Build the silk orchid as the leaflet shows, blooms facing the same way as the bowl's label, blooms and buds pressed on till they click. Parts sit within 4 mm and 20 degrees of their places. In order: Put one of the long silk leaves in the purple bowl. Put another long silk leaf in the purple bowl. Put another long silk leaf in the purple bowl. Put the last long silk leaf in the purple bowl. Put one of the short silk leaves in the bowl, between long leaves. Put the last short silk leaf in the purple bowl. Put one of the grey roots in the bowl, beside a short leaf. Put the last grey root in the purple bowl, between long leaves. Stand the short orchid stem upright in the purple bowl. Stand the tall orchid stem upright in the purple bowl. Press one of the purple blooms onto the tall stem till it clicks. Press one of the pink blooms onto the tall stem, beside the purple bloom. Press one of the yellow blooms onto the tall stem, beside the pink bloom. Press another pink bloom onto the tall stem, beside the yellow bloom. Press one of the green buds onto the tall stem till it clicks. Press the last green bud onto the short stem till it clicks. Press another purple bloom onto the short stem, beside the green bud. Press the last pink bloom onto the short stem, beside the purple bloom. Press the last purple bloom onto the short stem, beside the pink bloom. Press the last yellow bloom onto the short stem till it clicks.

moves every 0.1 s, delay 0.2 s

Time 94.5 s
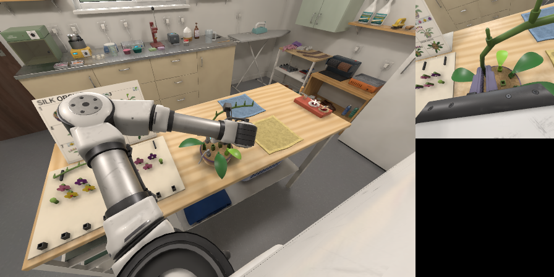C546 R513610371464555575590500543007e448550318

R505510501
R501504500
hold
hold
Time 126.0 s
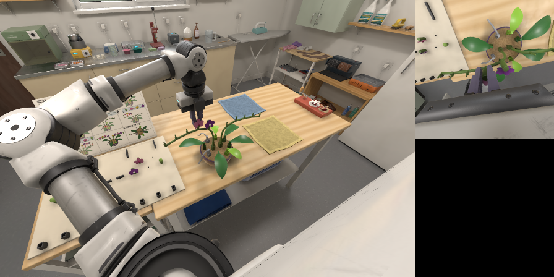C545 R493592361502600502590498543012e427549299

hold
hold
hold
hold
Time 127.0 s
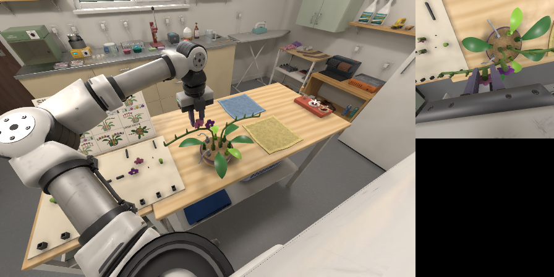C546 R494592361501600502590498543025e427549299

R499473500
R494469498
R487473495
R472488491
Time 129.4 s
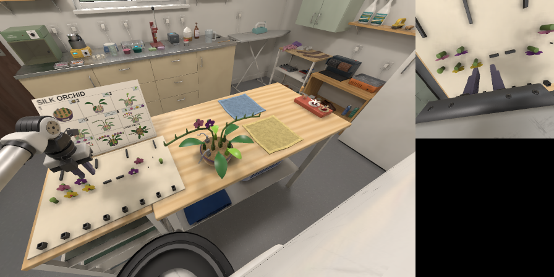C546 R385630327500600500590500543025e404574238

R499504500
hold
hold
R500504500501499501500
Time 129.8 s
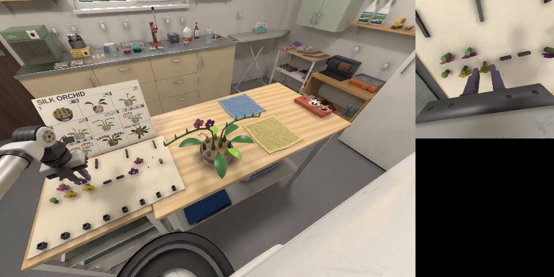C546 R383634326499600500590501543025e404576238

R499510499501499502500
R500518499
R500523500
R500522500
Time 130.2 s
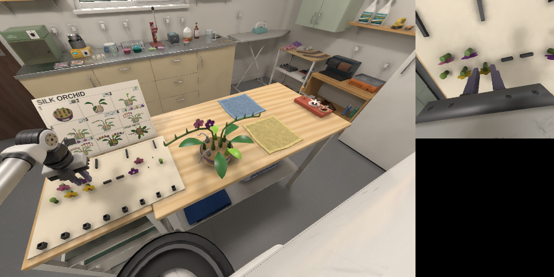C546 R382638326498600501590502544025e404578237

R500517500
R500509500e500507501
Re500505501
hold
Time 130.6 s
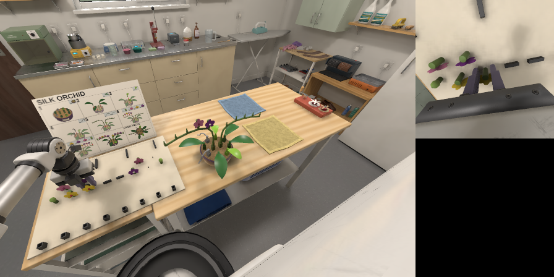C546 R382645326498600500590502544025e404581237

hold
R500500500500500500475
hold
hold
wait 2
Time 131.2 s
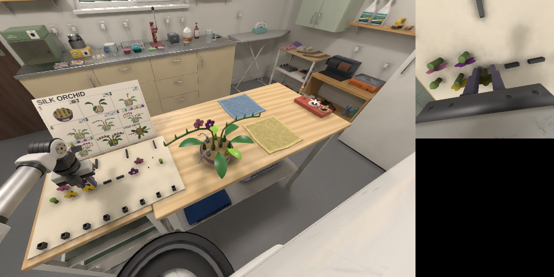C546 R382646326498600500590502544024e404582237

hold
R500498500
R500488500
R502477500
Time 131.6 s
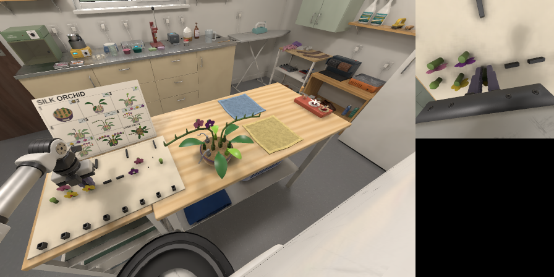C546 R382645326498600500590502544012e404582237

R512471503
R524468507
R539467512
R549467515
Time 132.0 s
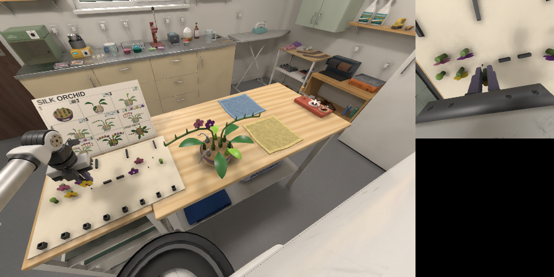C546 R388634327497600501590502544012e404576237

R554468517
R555468516500500498500
R555468516e501486522
R554468516e502485526
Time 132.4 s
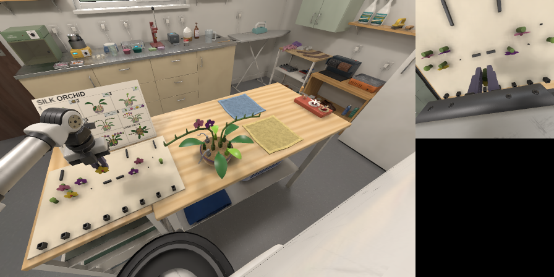C546 R413618335498600501590501544012e404568243

R554467517e503483528
R554467517e505480530
R554468517500500499500
R554469516
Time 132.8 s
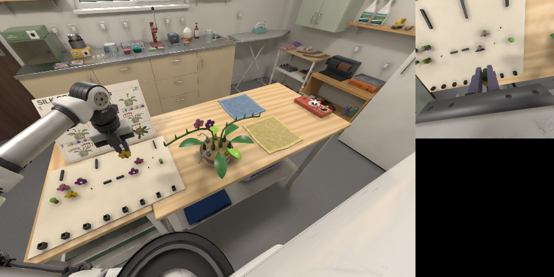C546 R434605341499600501590501544012e406560255

R554470517500500499500
R555471517
R556472518500500499500
R556475517
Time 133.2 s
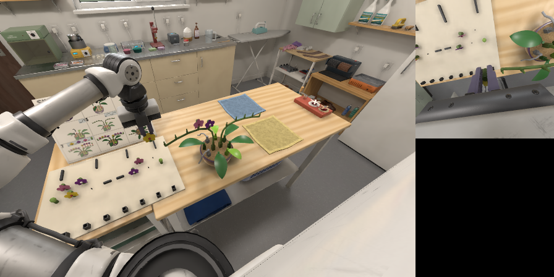C546 R458592348500600501590500544012e412550271

R551480515
R542486513
R527499509
R514509505
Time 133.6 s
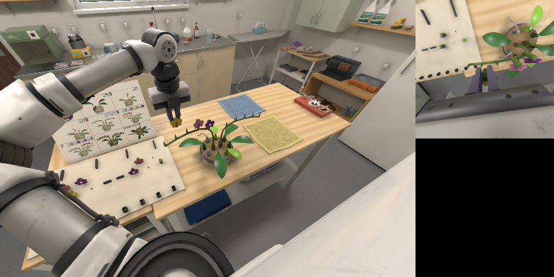C546 R480583354500600501590499544012e422542286

R505508502
R500503500
hold
hold
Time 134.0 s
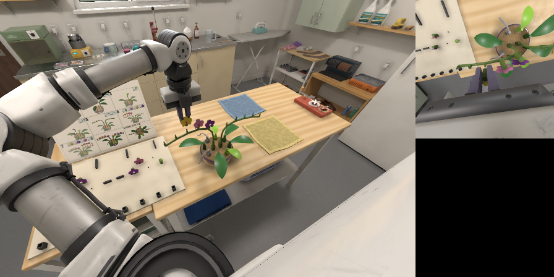C546 R483586356501600502590499544012e423542288

R500500500
hold
R500501500500499499500
R500504501
R500505501
R500506501
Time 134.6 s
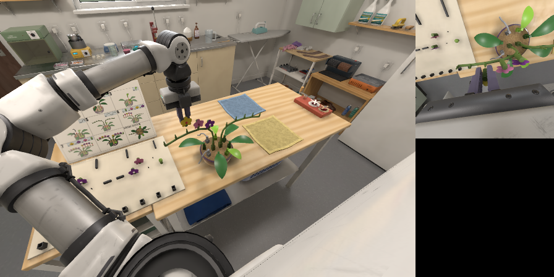C546 R483586356501600502589498545012e423543288

R500506500
R500505500
R500505500
R500506500e498507502
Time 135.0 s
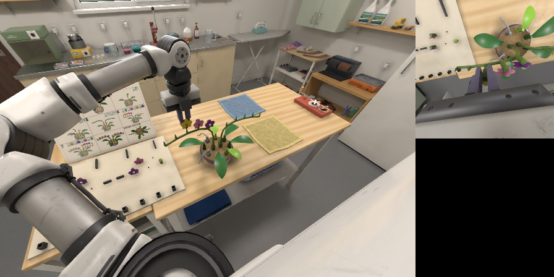C546 R483589356501600502589498545012e422544288

R500506500e498507502
R500506500e499504501
R500505500
R500505500
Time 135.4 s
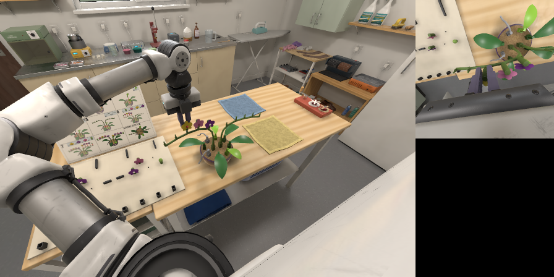C546 R483591356501600502589498545012e422546289

R500506500
R500506500
R500506500
R500500501
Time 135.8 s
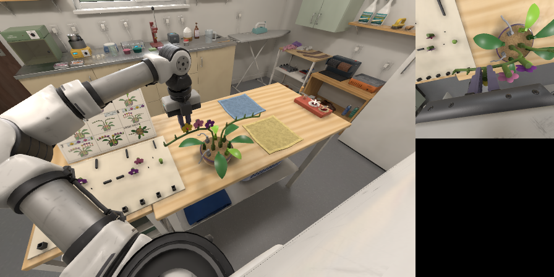C545 R483593356501600502589498545012e421547289

R501499501
hold
hold
hold
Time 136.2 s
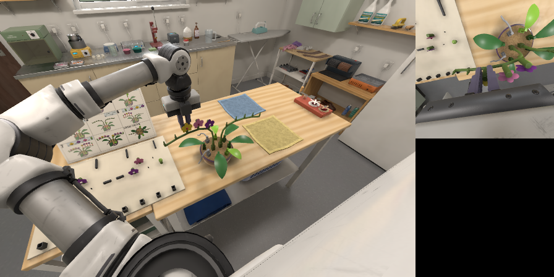C546 R483593356501600502589498545012e421547289

hold
R500500500500500500513
hold
hold
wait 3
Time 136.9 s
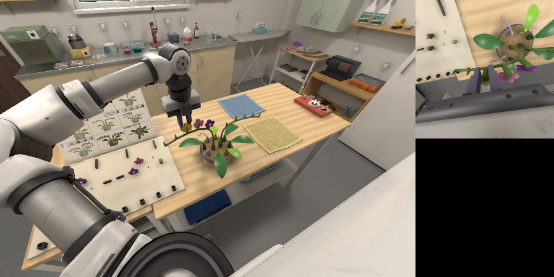C546 R483593356501600502589498545025e421547289

R500493500
R500479500
R497471500
R490472501
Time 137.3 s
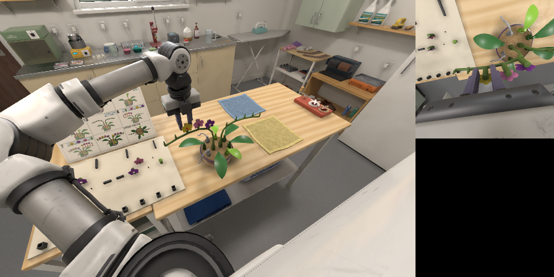C546 R483589356501600502589498545025e422545289

R479486501
R467506501
R458524501499501500500
R455535501
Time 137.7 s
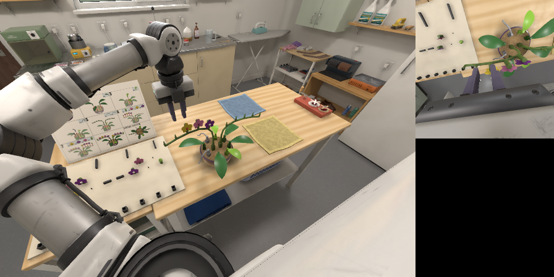C546 R474583356501600502589498545025e420544285

R455540501
R455542501500500501500
R455543501
R455543502500500501500
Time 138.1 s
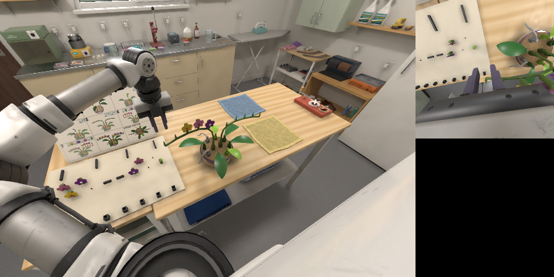C546 R455600357501600500590499544025e413554277

R456543502
R456542502500501501500
R457541501
R461540501500500501500
